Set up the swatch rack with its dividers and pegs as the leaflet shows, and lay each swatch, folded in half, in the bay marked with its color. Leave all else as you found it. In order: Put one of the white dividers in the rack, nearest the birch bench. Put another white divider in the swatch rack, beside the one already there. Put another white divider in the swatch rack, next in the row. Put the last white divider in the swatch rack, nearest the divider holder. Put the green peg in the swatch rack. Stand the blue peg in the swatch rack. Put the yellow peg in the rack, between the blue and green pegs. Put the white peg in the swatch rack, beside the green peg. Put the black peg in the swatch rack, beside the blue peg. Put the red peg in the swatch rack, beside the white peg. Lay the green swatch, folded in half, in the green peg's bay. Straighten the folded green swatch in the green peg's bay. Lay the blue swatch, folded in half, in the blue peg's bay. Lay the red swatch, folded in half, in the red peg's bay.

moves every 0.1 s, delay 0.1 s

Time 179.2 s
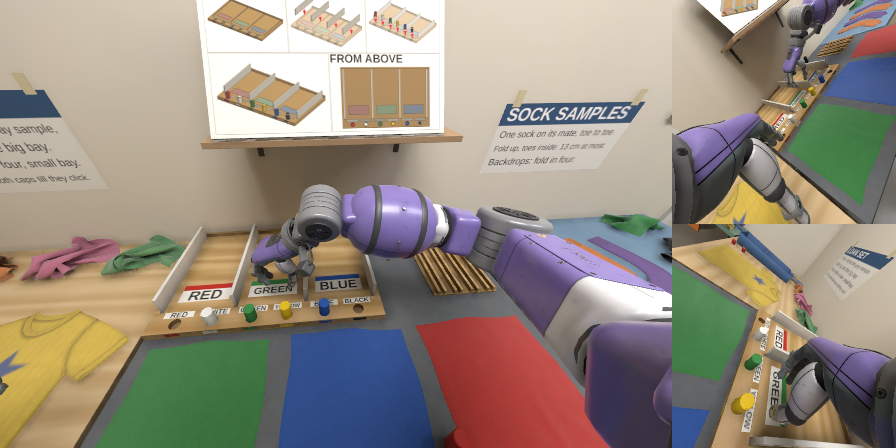C536 R475598331502599512403499523038t515520624i524573625m506573625r490540566e570558316 L403574259500600500462500407096t515512623i521394624m504394625r487393622e396523164 E472536

R536500510503498499500
R536500511503498499500
R536500511503499499500e530486488
R537500511503499499500
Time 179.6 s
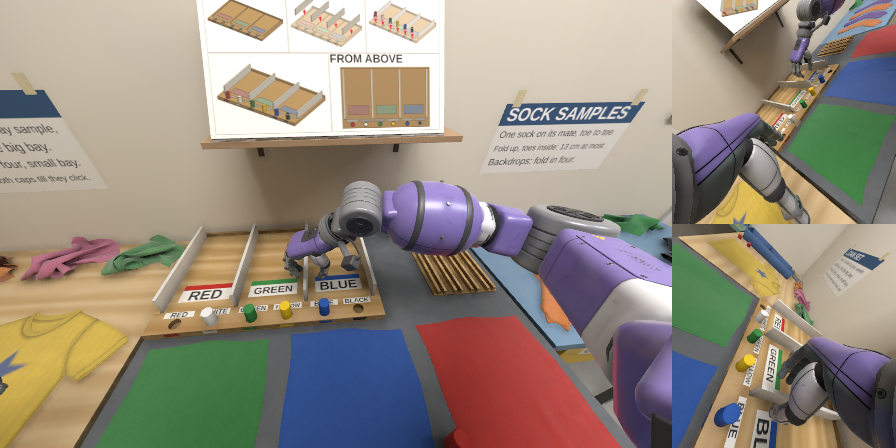C536 R492598336503598518402499520038t515520624i524573625m506573625r490540566e585555311 L403574259500600500462500407096t515512623i521394624m504394625r487393622e396523164 E472536

R537499511503499499500
R537499510503498499500
R536500510503498499500
R536500512503499499500
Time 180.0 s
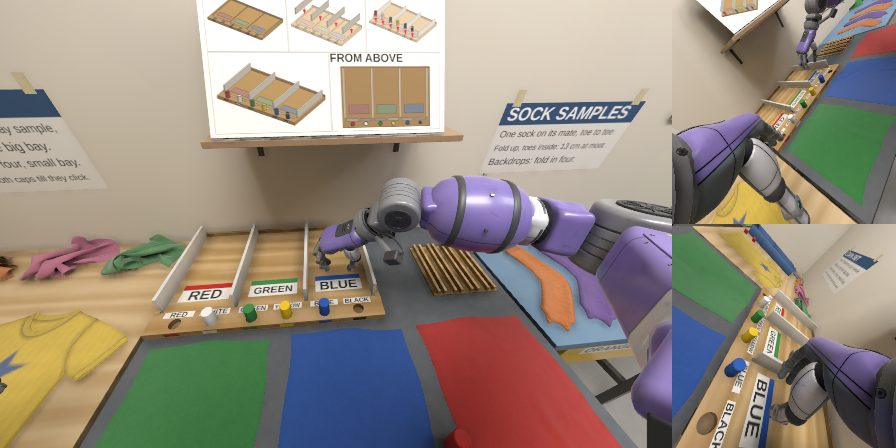C536 R508598340503597523402499518038t515520624i524573625m506573625r490540566e599548304 L403574259500600500462500407096t515512623i521394624m504394625r487393622e396523164 E472536

R534501515503499499500
R533502518504498499500
R531502522505498499500
R529503524505498499500
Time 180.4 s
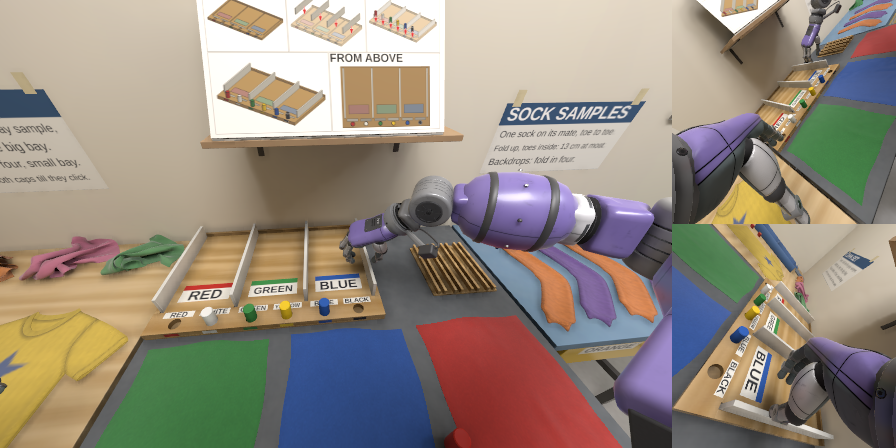C536 R523598348504596528401500515038t515520624i524573625m506573625r490540566e608543296 L403574259500600500462500407096t515512623i521394624m504394625r487393622e396523164 E472536

R528503526505498499500
R527503526505498499500
R528503526505498499500
R528503525505498499500
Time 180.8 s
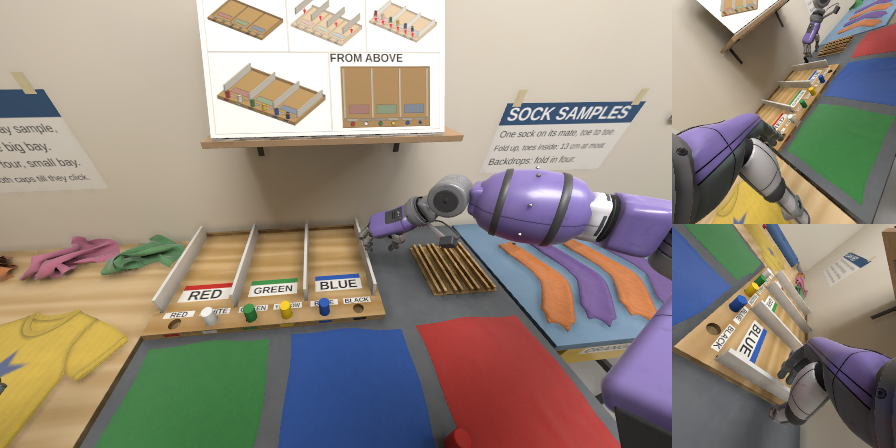C536 R535599359504593536401500512038t515520624i524573625m506573625r490540566e611541293 L403574259500600500462500407096t515512623i521394624m504394625r487393622e396523164 E472536

R528503526505498499500
R528503526505498499500
R525503528505498499500
R521504531504499499500
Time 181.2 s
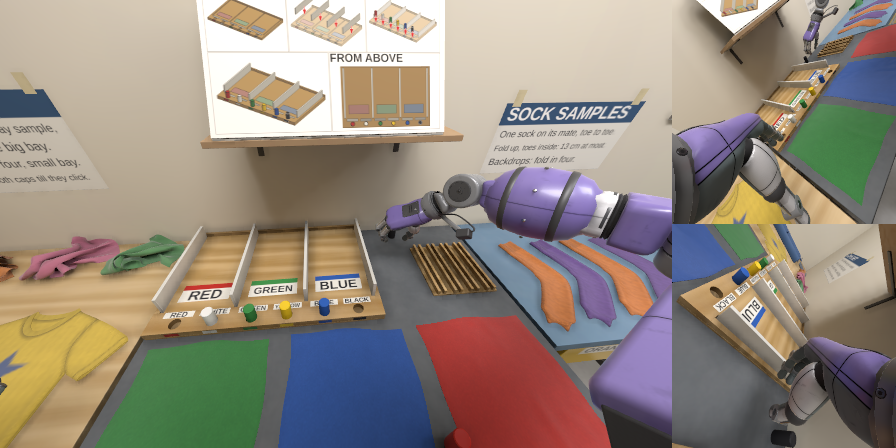C536 R547600371504590542400500509038t515520624i524573625m506573625r490540566e612541292 L403574259500600500462500407096t515512623i521394624m504394625r487393622e396523164 E472536

R513505533
R506505536501500500500e480510520
R503505538e475512522
R502505538e471514523
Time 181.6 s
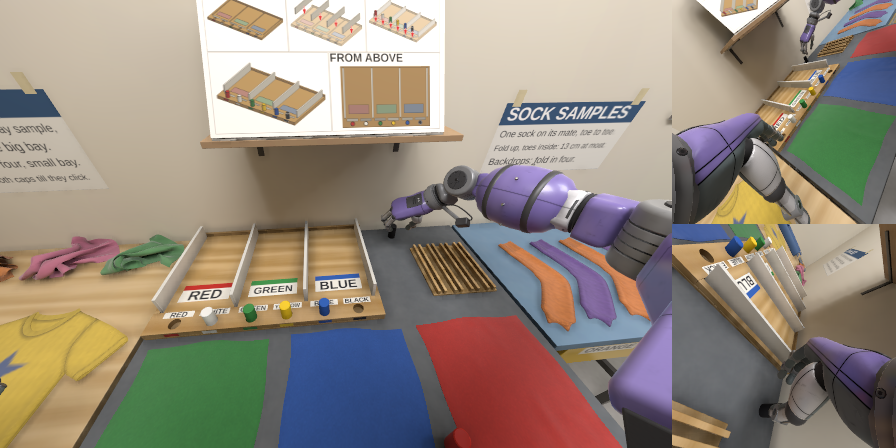C536 R552602386503589545400500508038t515520624i524573625m506573625r490540566e606545298 L403574259500600500462500407096t515512623i521394624m504394625r487393622e396523164 E472536

R500506530
R499503521501500499500
R500502511
R500501503
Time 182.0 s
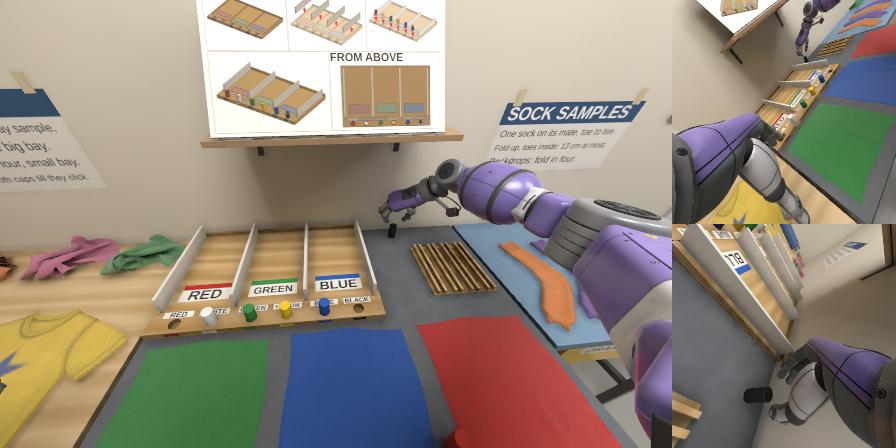C536 R553604398504589545400500508038t515520624i524573625m506573625r490540566e594550307 L403574259500600500462500407096t515512623i521394624m504394625r487393622e396523164 E472536

hold
hold
hold
R500502500
R500504500
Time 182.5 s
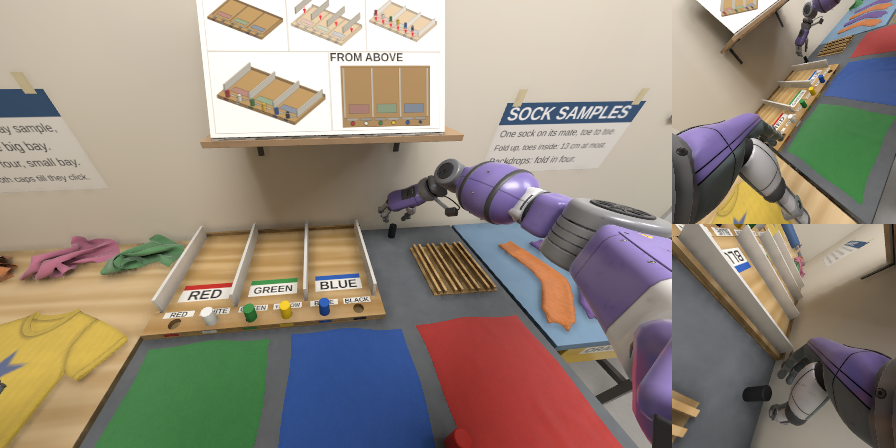C536 R553604398504589545400500508038t515520624i524573625m506573625r490540566e593550307 L403574259500600500462500407096t515512623i521394624m504394625r487393622e396523164 E472536

R500505500
R500506500
R500506500
R500506500
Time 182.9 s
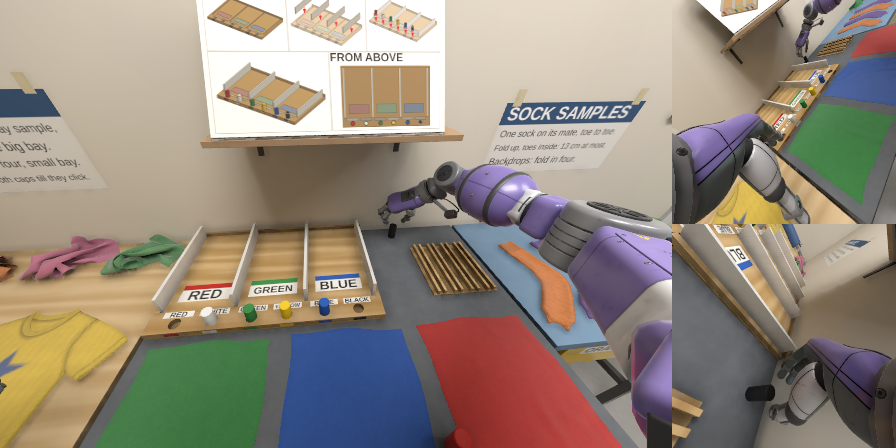C536 R553606398504589545400500508038t515520624i524573625m506573625r490540566e593551307 L403574259500600500462500407096t515512623i521394624m504394625r487393622e396523164 E472536

R500505500
R500506500
R501506500
R501506500
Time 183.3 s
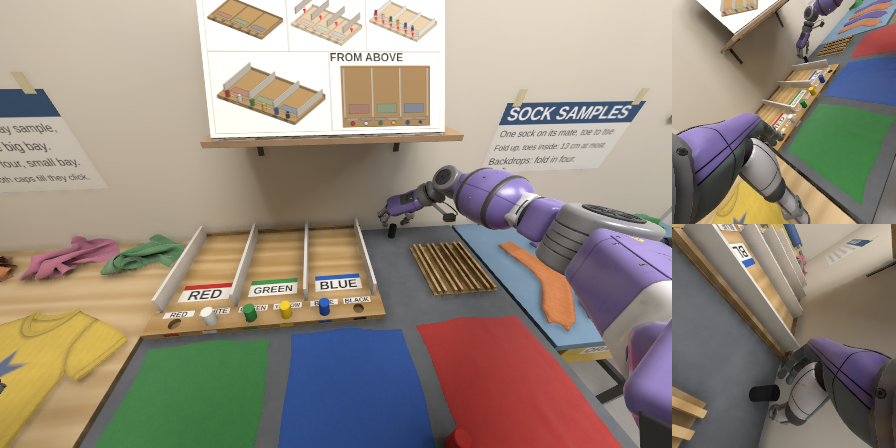C536 R553609398504589545400500508038t515520624i524573625m506573625r490540566e593552307 L403574259500600500462500407096t515512623i521394624m504394625r487393622e396523164 E472536

R500505501
R499505501
R499506500
R500506500
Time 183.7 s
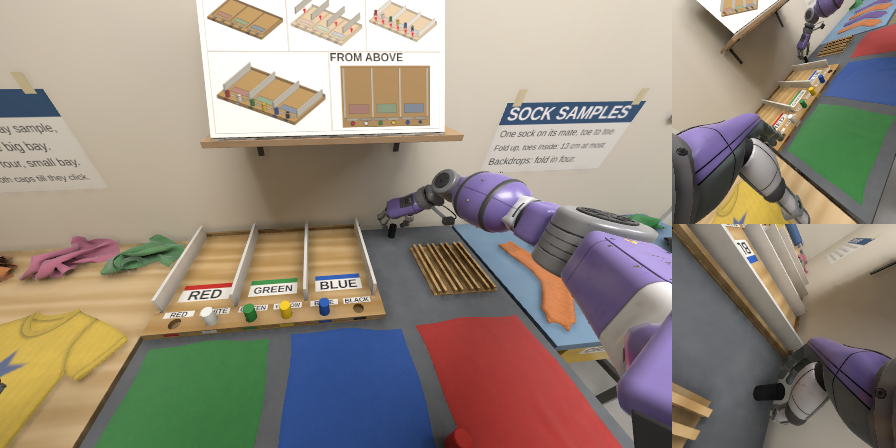C536 R553611398504589545400500508038t515520624i524573625m506573625r490540566e592554308 L403574259500600500462500407096t515512623i521394624m504394625r487393622e396523164 E472536

R501506500
R500506500
R500505500
R500504500
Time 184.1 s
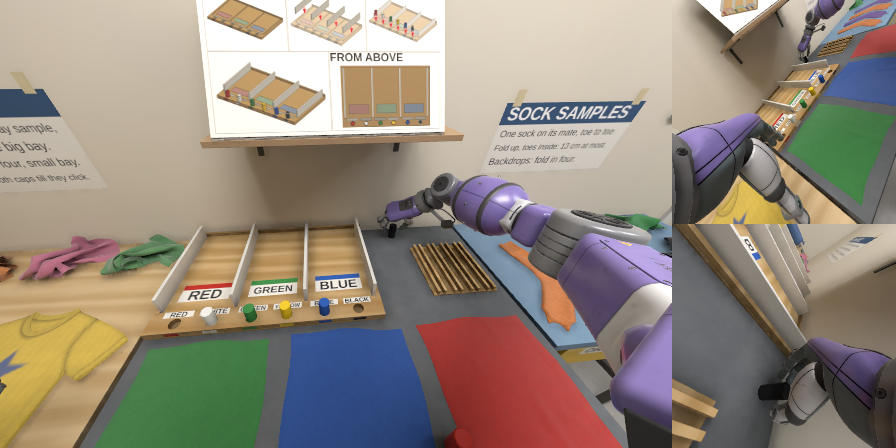C536 R553614398504589545400500508038t515520624i524573625m506573625r490540566e591555308 L403574259500600500462500407096t515512623i521394624m504394625r487393622e396523164 E472536

hold
hold
Rt500502500m500499500
Rt500506500i500496500m500495500
hold
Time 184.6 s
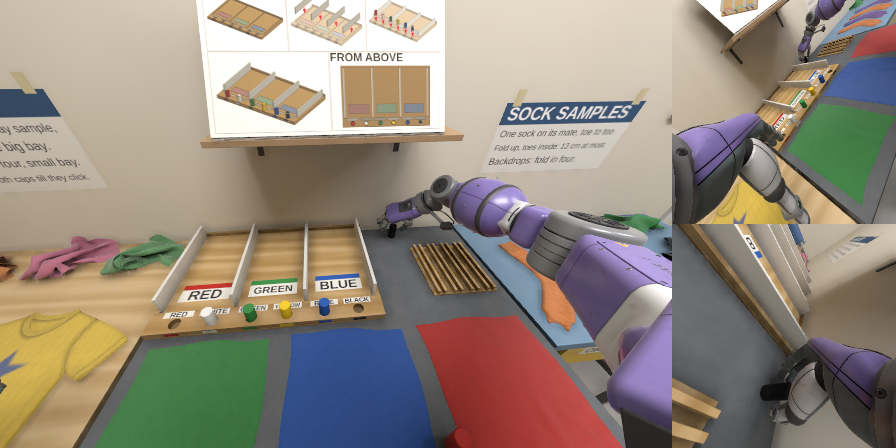C536 R553615398504589545400500508038t515520624i524573625m506573625r490540566e591555308 L403574259500600500462500407096t515512623i521394624m504394625r487393622e396523164 E472536

Rt500505500i500496500m500495500
Rt500504500i500496500m500495500
Rt500504500i500496500m500495500
Rt500504500i500496500m500495500
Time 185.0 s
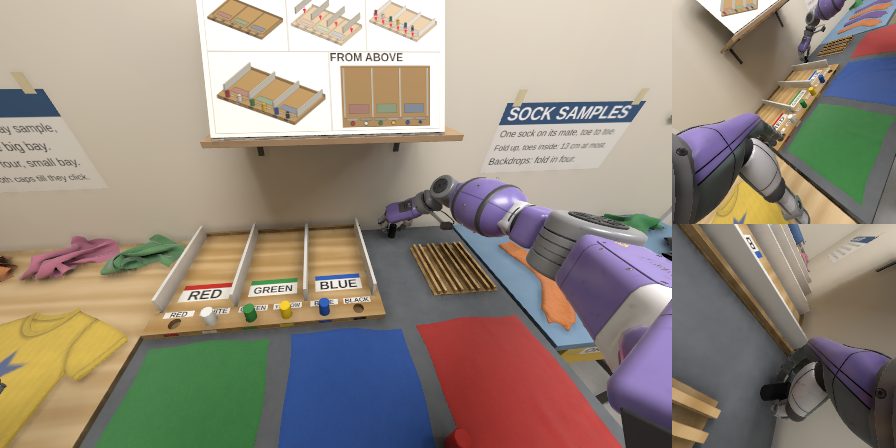C536 R553615398504589545400500508026t515527624i524568625m506567625r490540566e591555308 L403574259500600500462500407096t515512623i521394624m504394625r487393622e396523164 E472536

Rt500504500i500496500m500495500
Rt500499500i500496500m500499500
Ri500496500m500500499
Rt500504499i499500500m500498499
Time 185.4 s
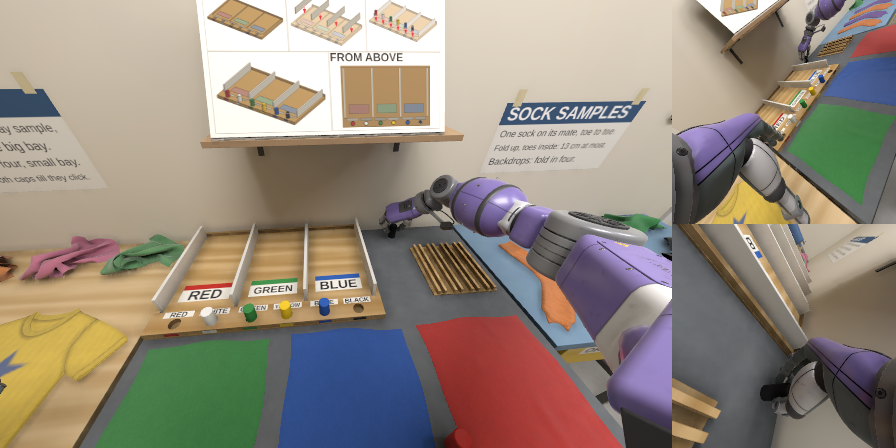C536 R553615398504589545400500508020t515529625i524564625m506563626r490540566e591555308 L403574259500600500462500407096t515512623i521394624m504394625r487393622e396523164 E472536

Rt501510498i499499500m500496499r500500499
Rt501512497i499498499m500495499r500500497
hold
Rt500509498i500496499m500494498r500500497
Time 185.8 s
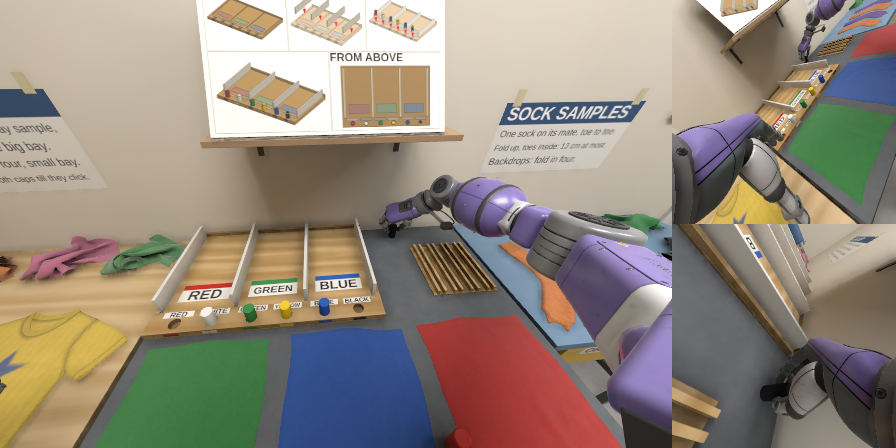C536 R553615398504589545400500508018t515530624i523564626m506563626r490540565e591555308 L403574259500600500462500407096t515512623i521394624m504394625r487393622e396523164 E472536

Rr500500497
hold
Rt500510498r500500497
R500495499r500501497
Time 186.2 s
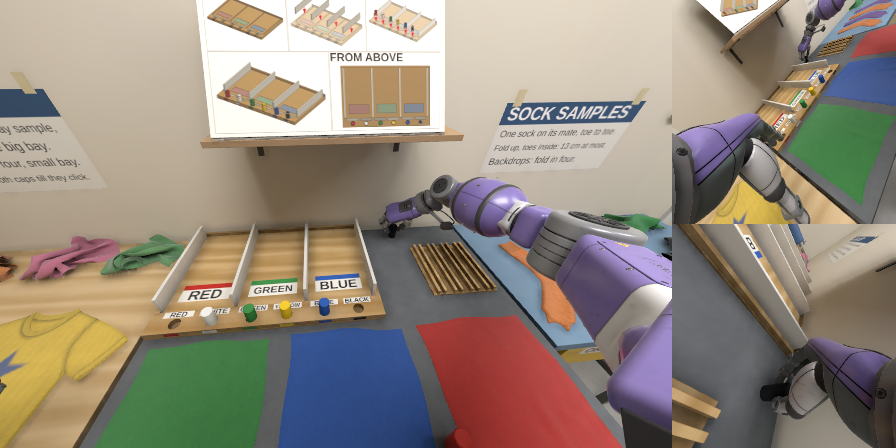C536 R553615398504589545400500508018t515530625i524563625m506563626r490540561e591555308 L403574259500600500462500407096t515512623i521394624m504394625r487393622e396523164 E472536

R500488499500500501500m499494497
R500482494t500510497r500501498
R499478486m500493497r500501498
R498481478t501511497i499496499
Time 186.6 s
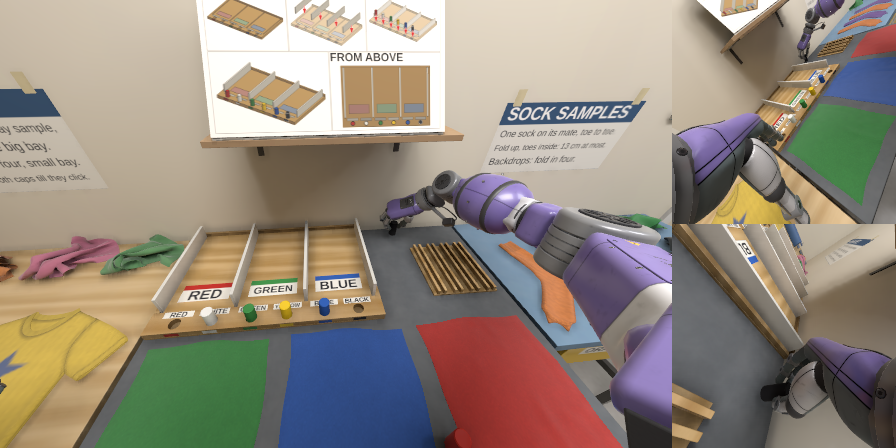C536 R553610397503589545400500508017t515530625i524563625m506563625r490541558e593553306 L403574259500600500462500407096t515512623i521394624m504394625r487393622e396523164 E472536

R497488472r500501499
R497494469i499495498r500501499
R497495468
R496495469t500512497
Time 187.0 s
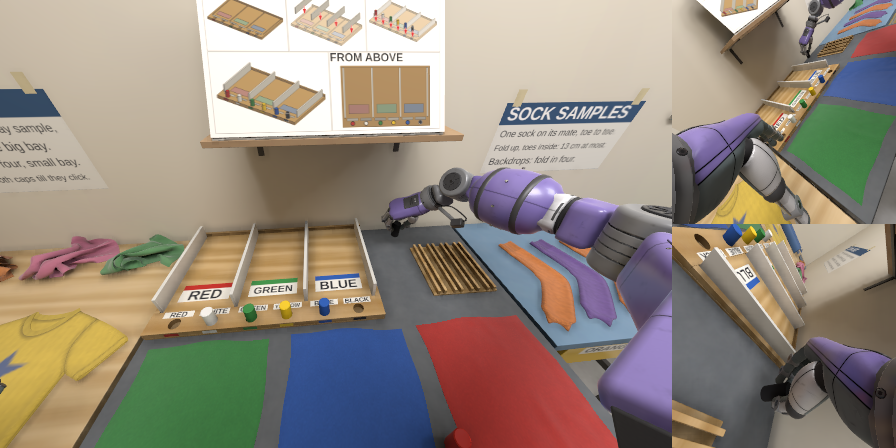C536 R552604386504589546400500508017t516530625i524563625m507563625r490543556e604547299 L403574259500600500462500407096t515512623i521394624m504394625r487393622e396523164 E472536

R496496469499498500500i499496499
R497496468499496500500
R497495469500495501500
R498496469500494501500
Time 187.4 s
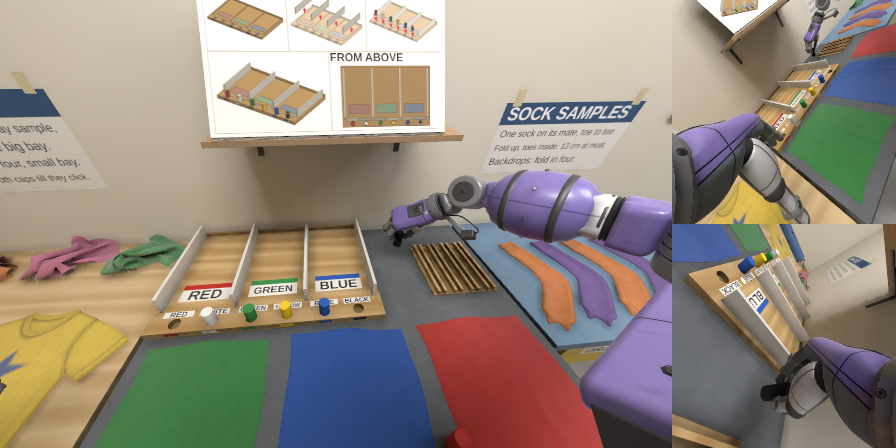C536 R550602372503589546400500506017t515530625i523563625m507563625r490543555e612541291 L403574259500600500462500407096t515512623i521394624m504394625r487393622e396523164 E472536

R498496468499493500500
R497496469499492500500
R497495469500492500500
R497495469500493500500
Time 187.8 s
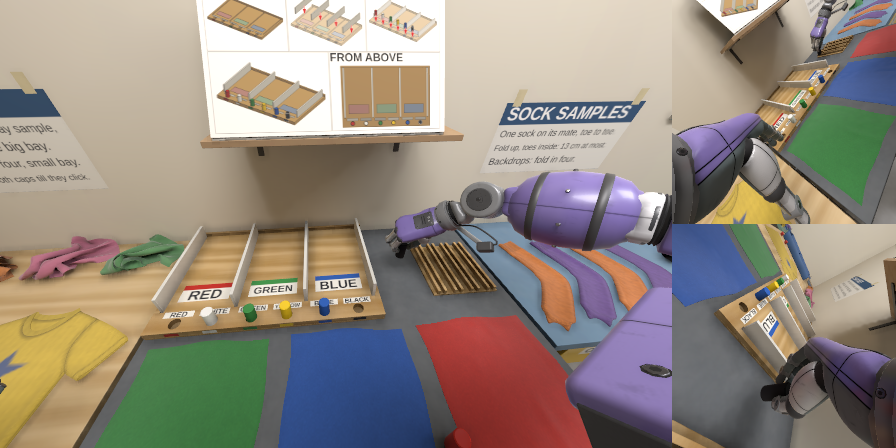C536 R549600358498589546400500496017t515530625i523563625m507563625r490543555e617535284 L403574259500600500462500407096t515512623i521394624m504394625r487393622e396523164 E472536

R497495469499493500500
R494496470499492500500e506494488
R490497471499492500500e504496491
R486498473500492500500
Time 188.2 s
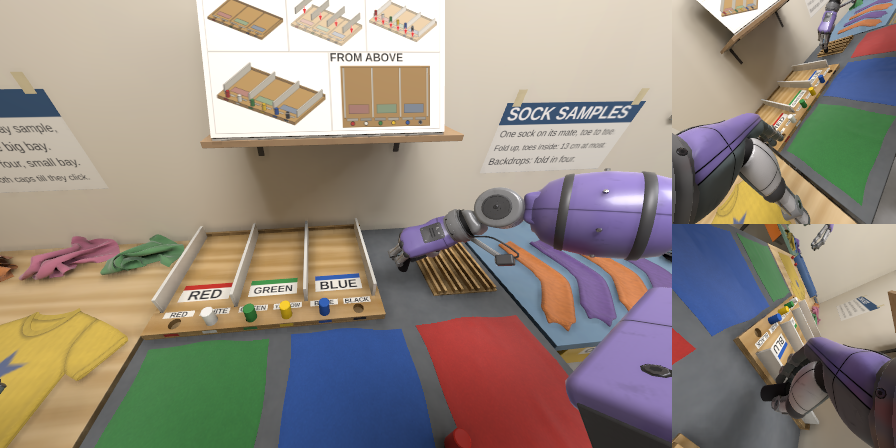C536 R547598344493589545401500484017t515530625i523563625m507563625r490543555e620529278 L403574259500600500462500407096t515512623i521394624m504394625r487393622e396523164 E472536

R483500473500492500500
R481500476500492501500
R479500477499492500500
R476501480499493500500
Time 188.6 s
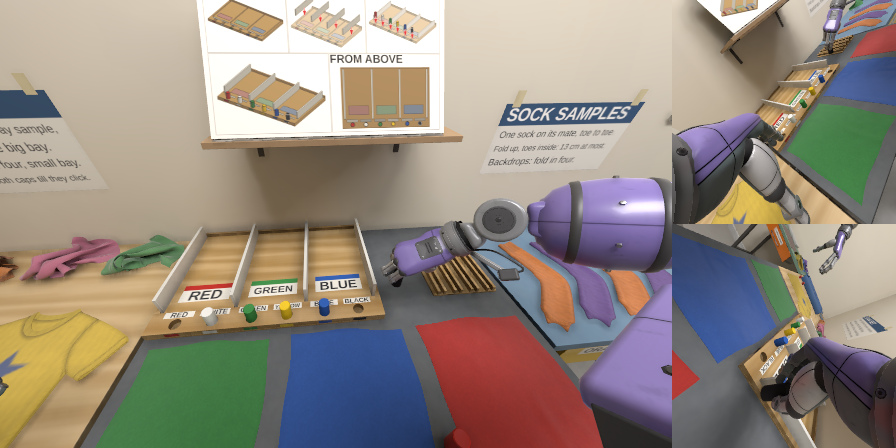C536 R539598333487589544404500473017t515530625i523563625m507563625r490543555e621528277 L403574259500600500462500407096t515512623i521394624m504394625r487393622e396523164 E472536

R474501485500493500500
R471502492500493500500
R469504498500494500500
R472510501500495501500
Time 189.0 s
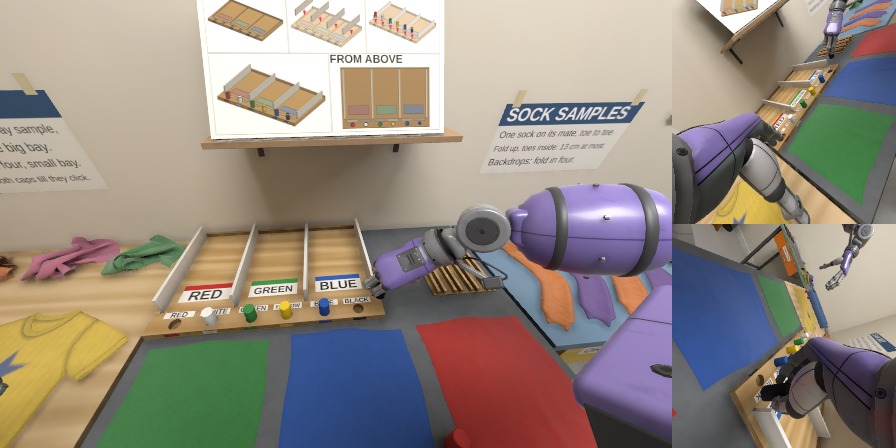C536 R528599326483589542407500463017t515530625i523563625m507563625r490543555e618533282 L403574259500600500462500407096t515512623i521394624m504394625r487393622e396523164 E472536

R479518501500497500500
R487520501500498500500
R496518500
R500512500
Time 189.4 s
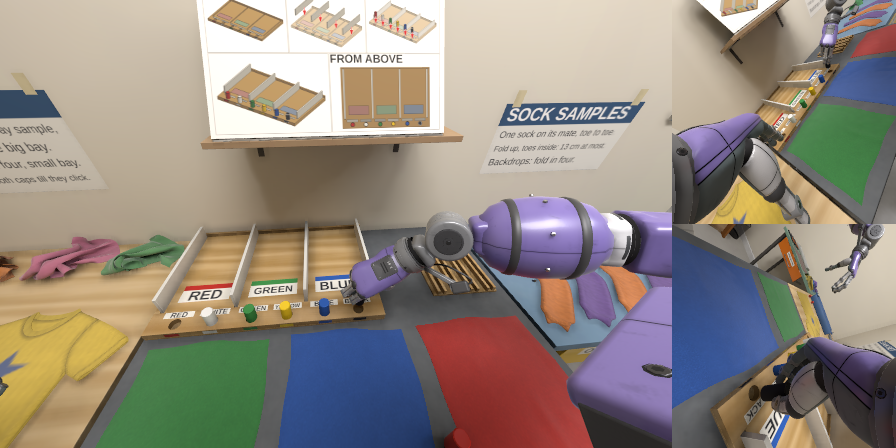C536 R518605326481589541409500458017t515530625i523563625m507563625r490543555e613541290 L403574259500600500462500407096t515512623i521394624m504394625r487393622e396523164 E472536

hold
hold
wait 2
R500500500
R500502499
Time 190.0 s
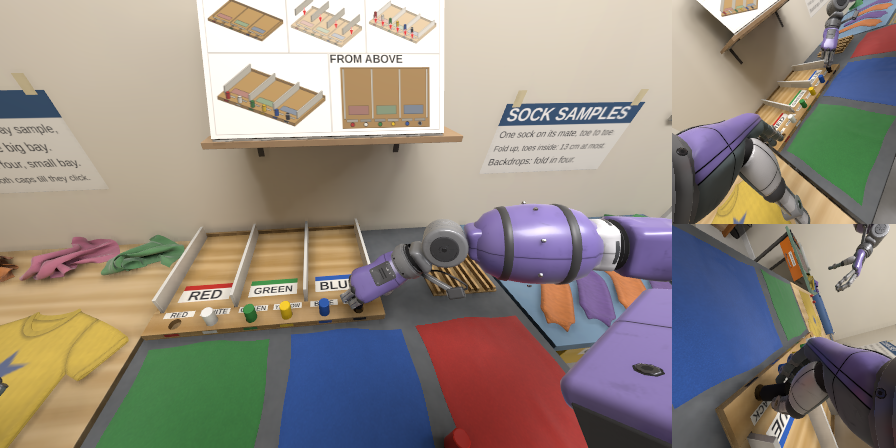C536 R518608326480589541410500457017t515530625i523563625m507563625r490543555e613542290 L403574259500600500462500407096t515512623i521394624m504394625r487393622e396523164 E472536

R501505498
R501505498t499511497i500496499m499492497
R501504499
R500504499
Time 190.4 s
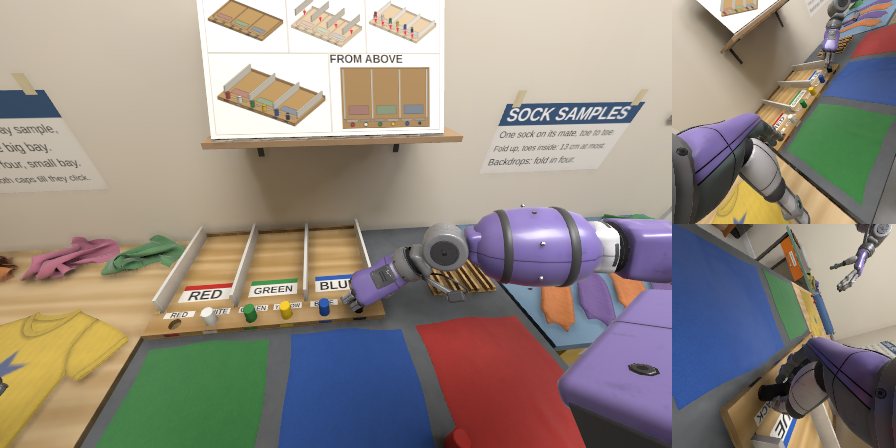C536 R519610326480589541410500457017t515530625i524563625m506563625r490543555e613543290 L403574259500600500462500407096t515512623i521394624m504394625r487393622e396523164 E472536

R500504500
R500504500
R500504500
R500504500
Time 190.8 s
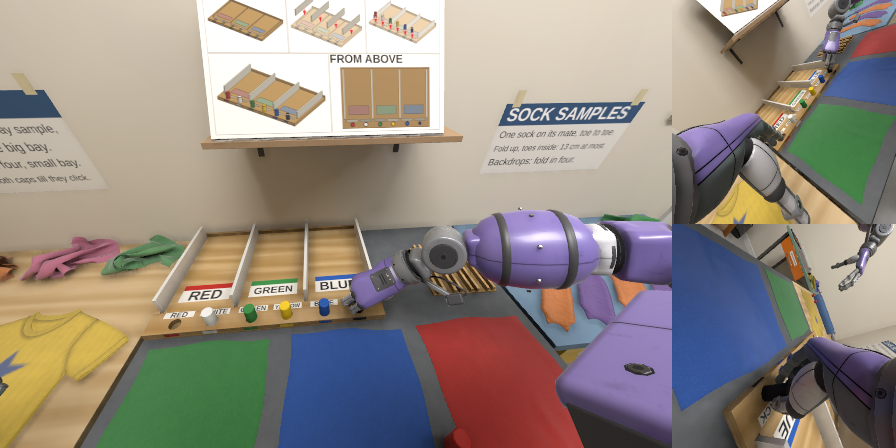C536 R519612326480589541410500457017t515530625i524563625m506562625r490543555e612543291 L403574259500600500462500407096t515512623i521394624m504394625r487393622e396523164 E472536

R500504500
R500505500
R500505500
R500504500
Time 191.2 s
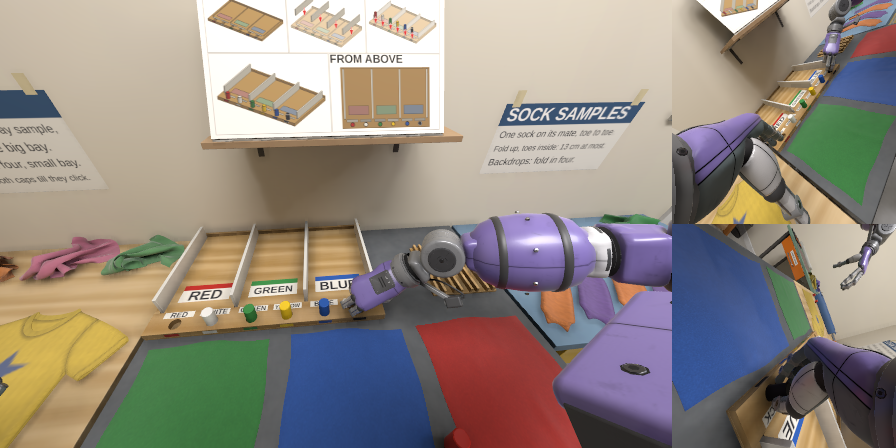C536 R519614326480589541410500457017t515530625i524563625m506562625r490543555e612544291 L403574259500600500462500407096t515512623i521394624m504394625r487393622e396523164 E472536

R500504500
R500505500
R500500500
hold
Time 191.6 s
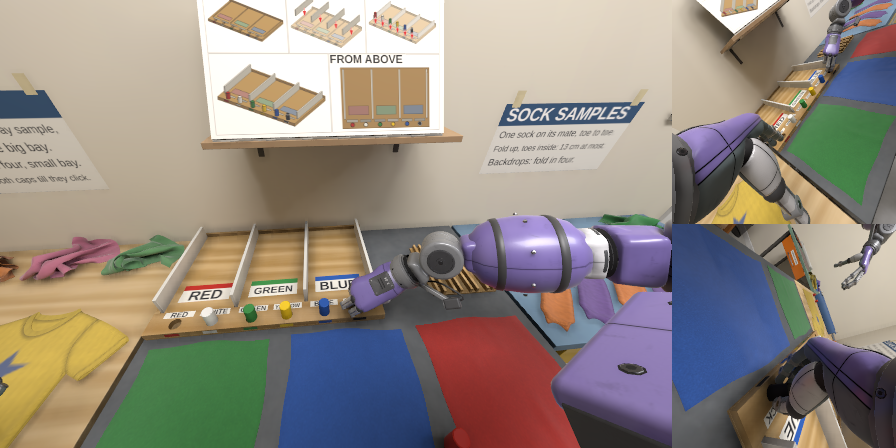C536 R518614326480589541410500457017t513530624i524562625m506563625r490543555e612545291 L403574259500600500462500407096t515512623i521394624m504394625r487393622e396523164 E472536

Rt502511497
hold
hold
hold
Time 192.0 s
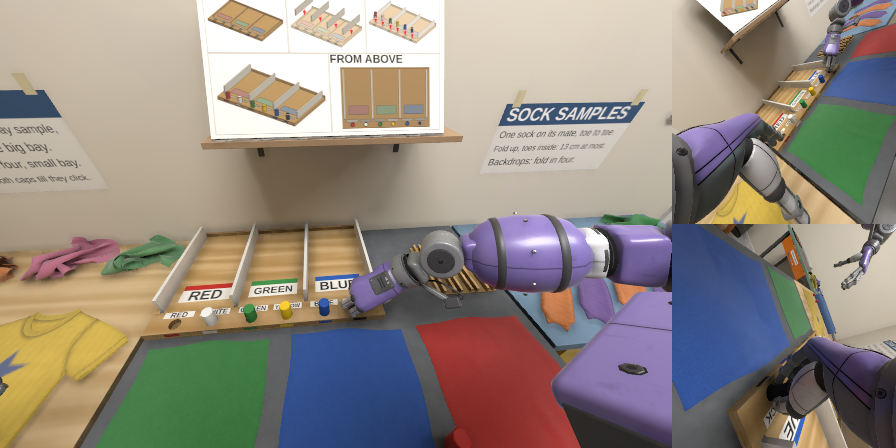C536 R518614326480589541410500457017t514530625i524562625m506562625r490543555e612545291 L403574259500600500462500407096t515512623i521394624m504394625r487393622e396523164 E472536

Rt501508498i499498499m500494498
Rt500502500i500499500m500498500
Rt500499500i500501500m500501500
Rt500499500i500501500m500501500
R501500500t500498500i500502500m500502500
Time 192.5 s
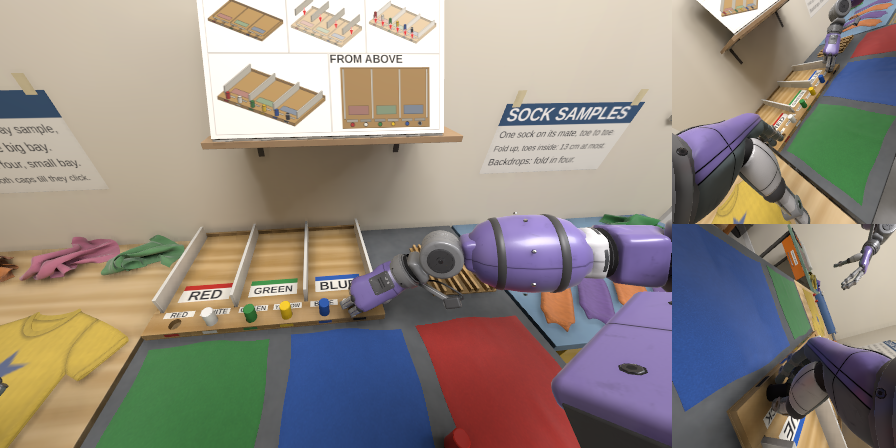C536 R518614326480589541410500457020t514529625i524563625m506564626r490543555e612545291 L403574259500600500462500407096t515512623i521394624m504394625r487393622e396523164 E472536

Rt500498500i500503500m500502500
R500500500t500494499i500506500m500506499r500499502
Rt501492499i500508500m500508499r500499505
Rt501494500i500507500r500499505
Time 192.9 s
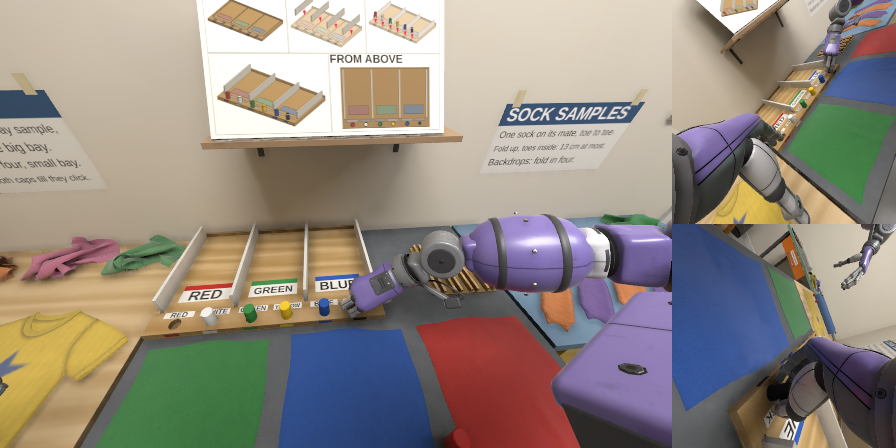C536 R518614326480589541410500457028t514525624i524568625m506568625r490542556e612544291 L403574259500600500462500407096t515512623i521394624m504394625r487393622e396523164 E472536

Rr500499505
Rr500499505
Rr500499505
hold
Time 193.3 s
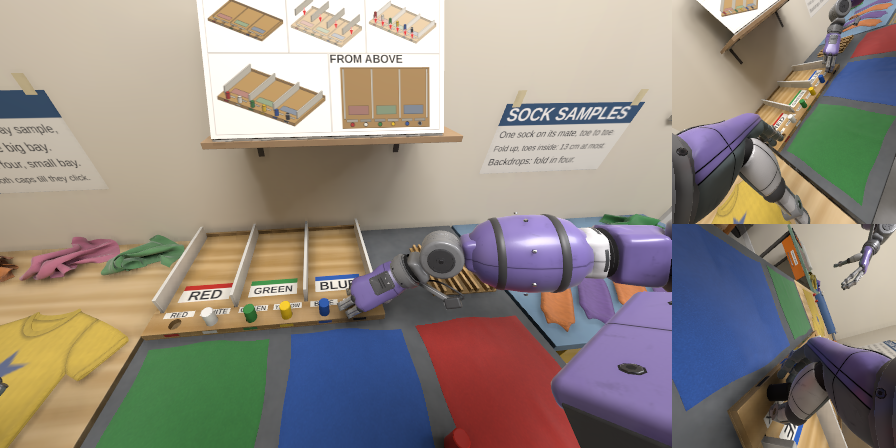C536 R518614326480589541410500457038t515520625i524573625m506573625r490541563e612544291 L403574259500600500462500407096t515512623i521394624m504394625r487393622e396523164 E472536

hold
R500492499
R500484499
R500481499
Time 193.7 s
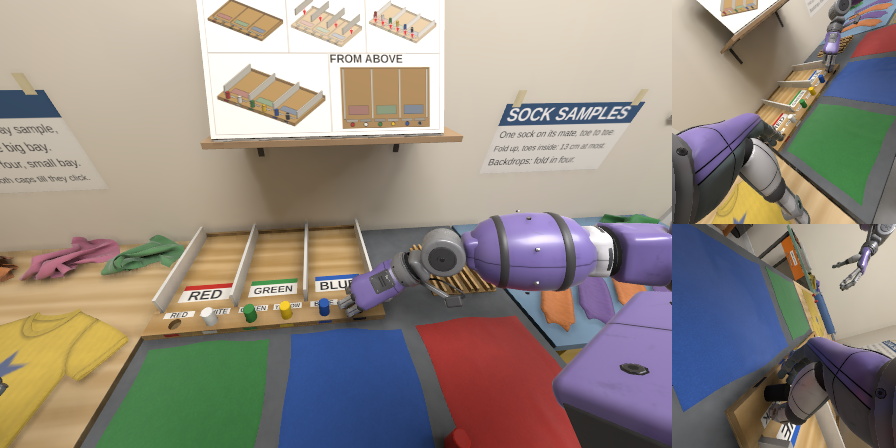C536 R518612325480589541409500457038t515520625i524573625m506573625r490540566e612544291 L403574259500600500462500407096t515512623i521394624m504394625r487393622e396523164 E472536

R500481500
R500481499
R500483499
R500489500
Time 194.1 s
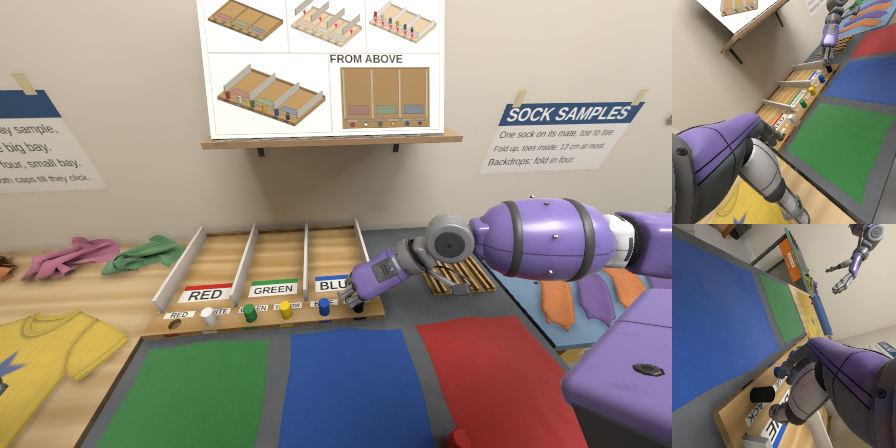C536 R519603325480589541409500457038t515520625i524573625m506573625r490540566e614541289 L403574259500600500462500407096t515512623i521394624m504394625r487393622e396523164 E472536

hold
R500500500
hold
R500499500
R502492499500501500500
R506486497499503500500
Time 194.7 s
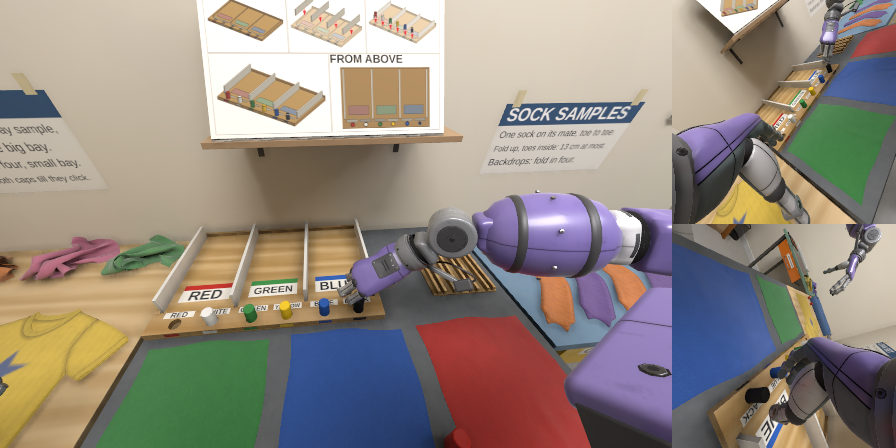C536 R518601325480589541410500457038t515520625i524573625m506573625r490540566e614540289 L403574259500600500462500407096t515512623i521394624m504394625r487393622e396523164 E472536

R514486495497508499500
R522489493495513499500
R527493492494515499500
R527496492494515499500
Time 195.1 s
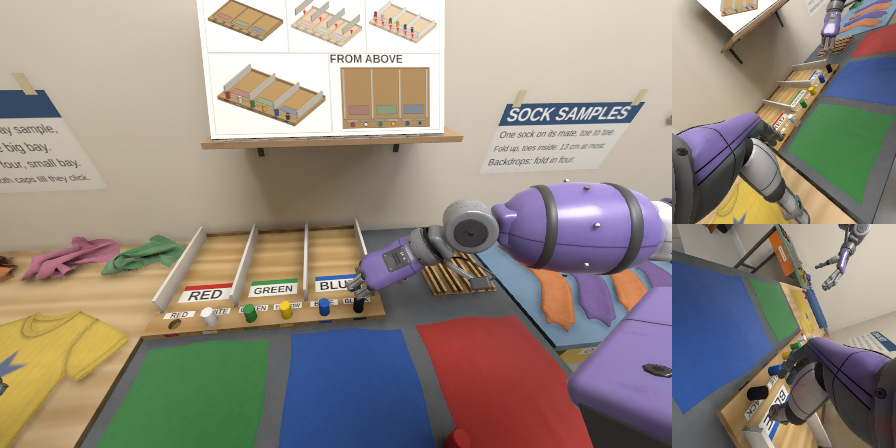C536 R525596323486591540405499468038t515520625i524573625m506573625r490540566e618533283 L403574259500600500462500407096t515512623i521394624m504394625r487393622e396523164 E472536

R527497493494514499500
R527497493493514499500
R527497493493515499500
R528497492494515499500e506482473
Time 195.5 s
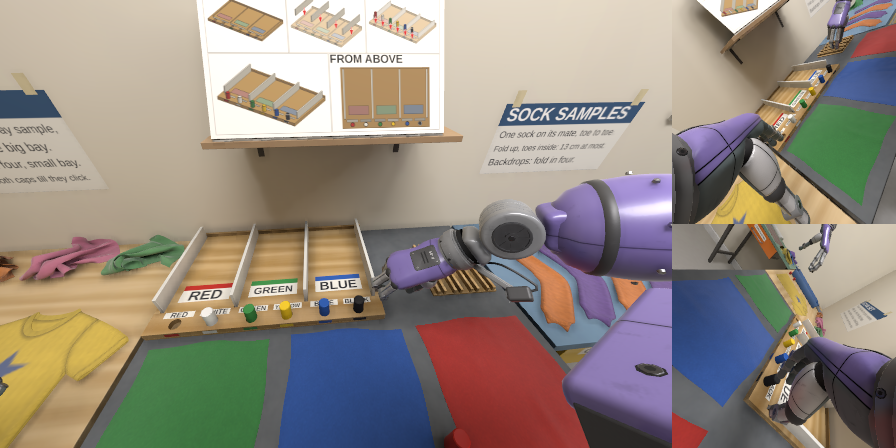C536 R537594320495594533400498490038t515520625i524573625m506573625r490540566e622523272 L403574259500600500462500407096t515512623i521394624m504394625r487393622e396523164 E472536

R530498492494515499500
R533500491494515500500
R536502490495514502500
R538503489495514502500
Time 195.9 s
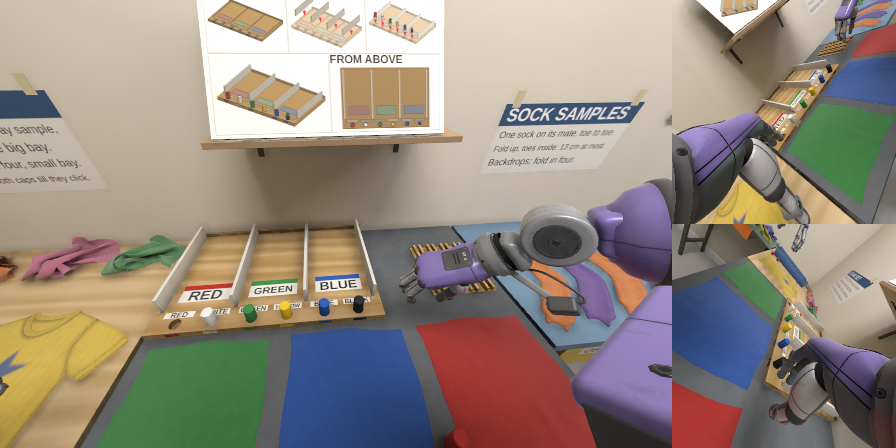C536 R547592319502597524401499513038t515520625i524573625m506573625r490540566e621513264 L400573261500600500463500407096t515512623i521394624m504394625r487393622e393522166 E472536

R540503489494515502500
R539503489494515502500
R539504489495515502500
R541504488495515502500
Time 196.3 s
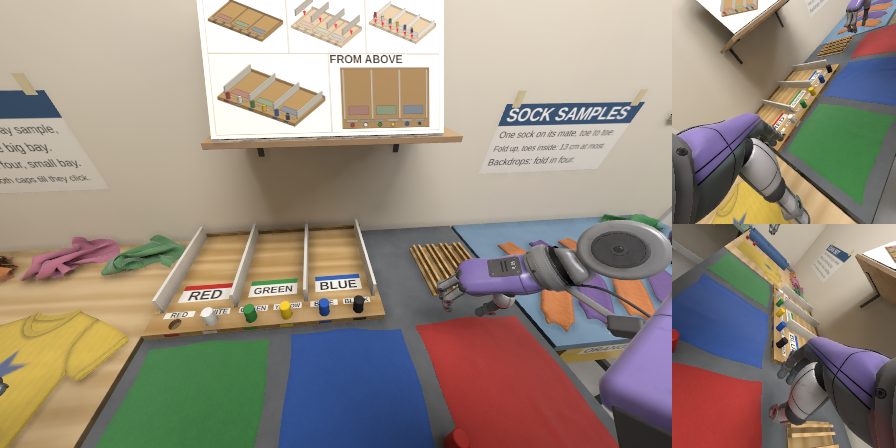C536 R564594314503599516406498534038t515520625i524573625m506573625r490540566e622509247 L400573261500600500463500407096t515512623i521394624m504394625r487393622e393522166 E472536

R540504488495514502500
R540504488494515502500
R539503489494515502500
R538503490495514502500
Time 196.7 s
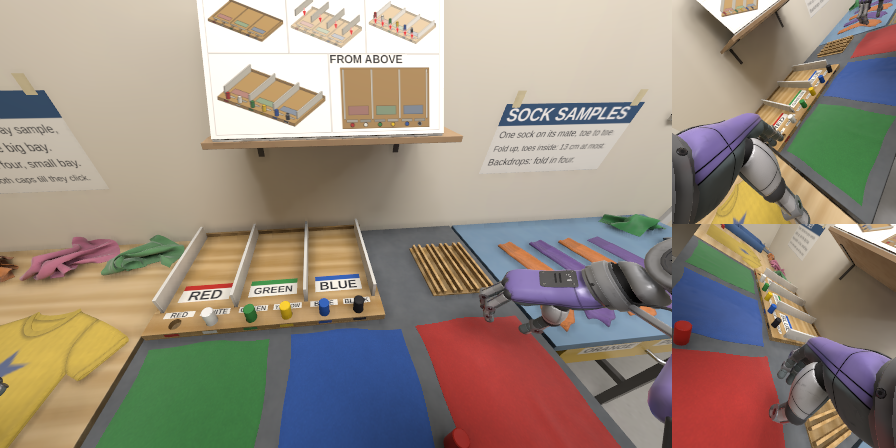C536 R582595308502600507417498555038t515520625i524573625m506573625r490540566e621511233 L400573261500600500463500407096t515512623i521394624m504394625r487393622e393522166 E472536

R531503492496511502500
R522502494497509501500
R512501496498505500500
hold
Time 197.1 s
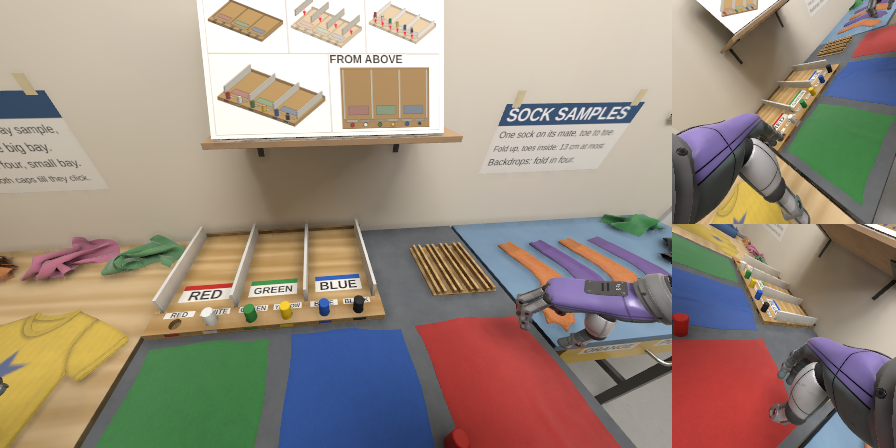C536 R595597304500600501428499569038t515520625i524573625m506573625r490540566e619512225 L400573261500600500463500407096t515512623i521394624m504394625r487393622e393522166 E472536

hold
hold
B500501500
B500505500
B499510500
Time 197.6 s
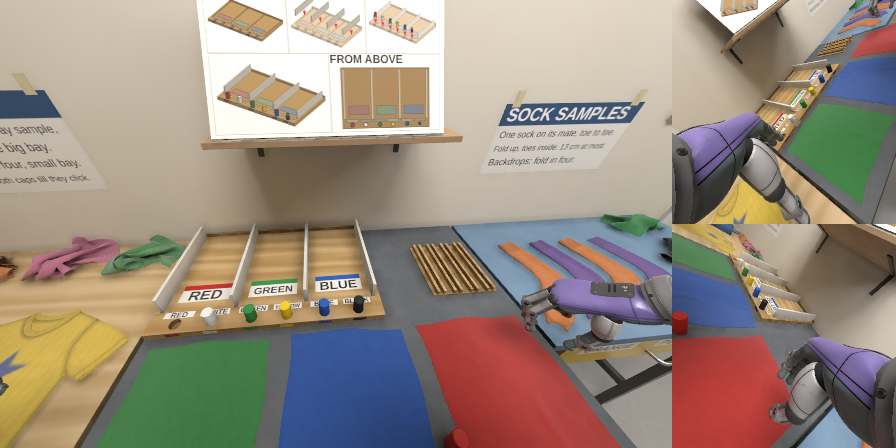C536 R596597304500600500429500570038t515520625i524573625m506573625r490540566e619512225 L400573261500600500463500407096t515512623i521394624m504394625r487393622e393522166 E472536

B498514500
B498519500
R500500500 B498524500
B498528500
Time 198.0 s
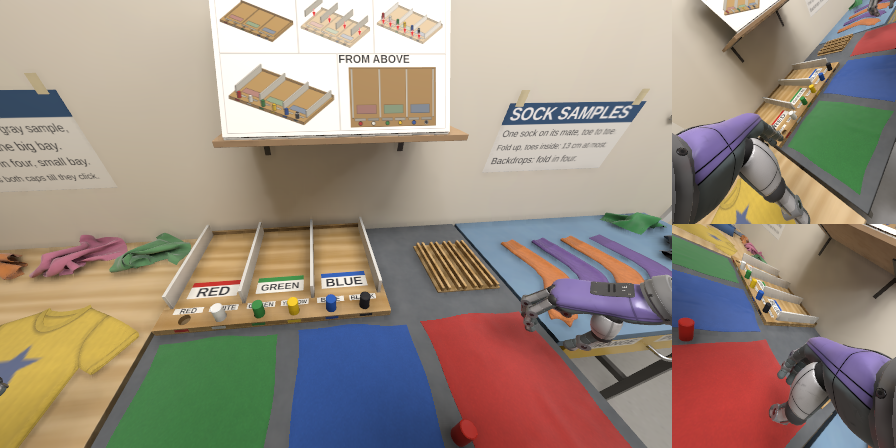C536 R595596300500600500429500571038t515520625i524573625m506573625r490540566e617511221 L398572259500600500462500408096t515512623i521394624m504394625r487393622e390521164 E472536

B498530499
B497533499
B497534500
B497537500
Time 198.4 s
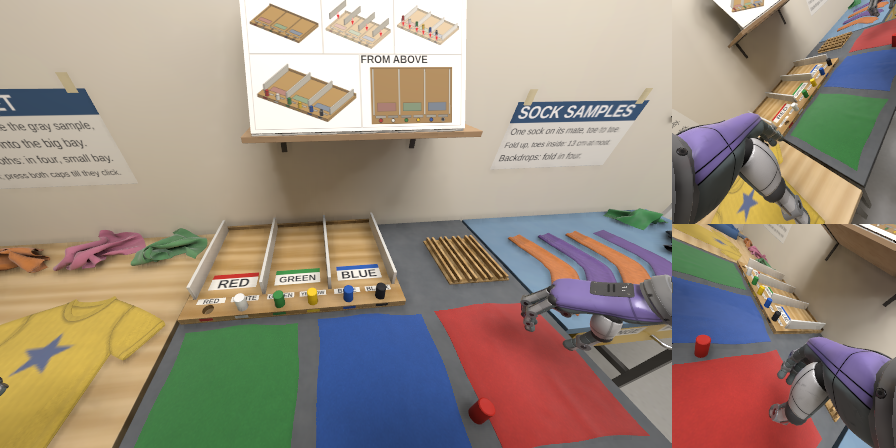C536 R595596304500600500429500571038t515520625i524573625m506573625r490540566e617512225 L398573263500600500462500408096t515512623i521394624m504394625r487393622e390522169 E472536

B497537500
B497536500
B497536499
B497534499
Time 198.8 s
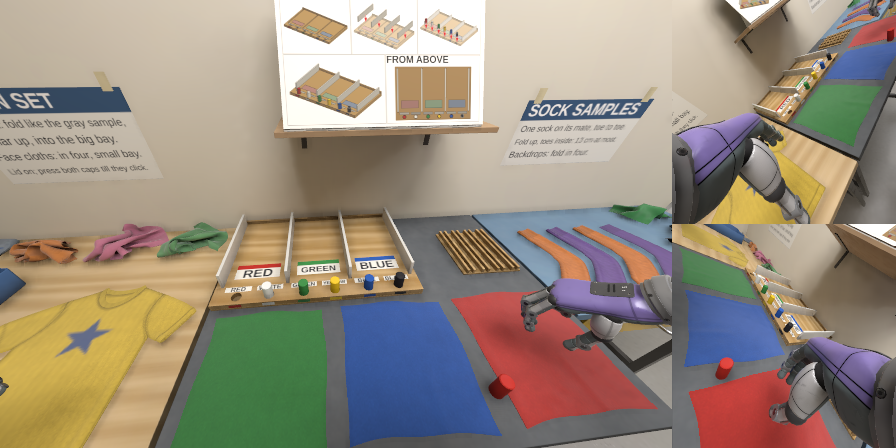C536 R593601300500600500429500570038t515520625i524573625m506573625r490540566e616516222 L397577259500600500462500407096t515512623i521394624m504394625r487393622e390526164 E472536

B497532500
B497529500
B498525500
B498521500
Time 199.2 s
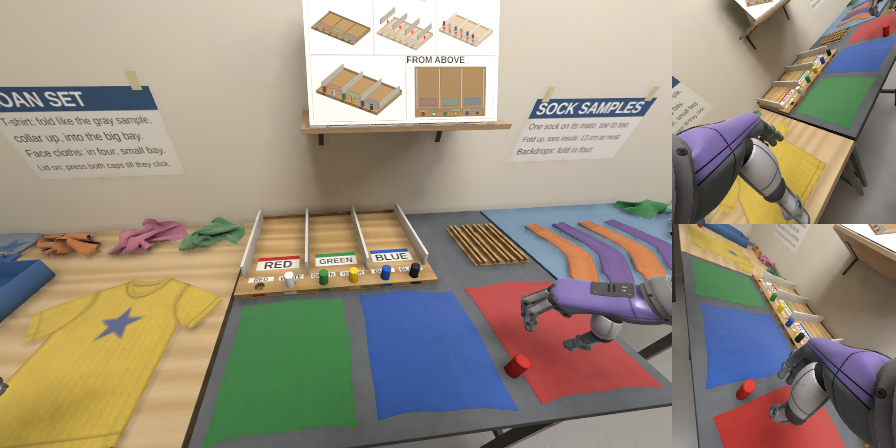C536 R593596301500600500429500571038t515520625i524573625m506573625r490540566e615512222 L396573260500600500462500408096t515512623i521394624m504394625r487393622e389522166 E472536

B498517500
B499513500
B500508500
hold
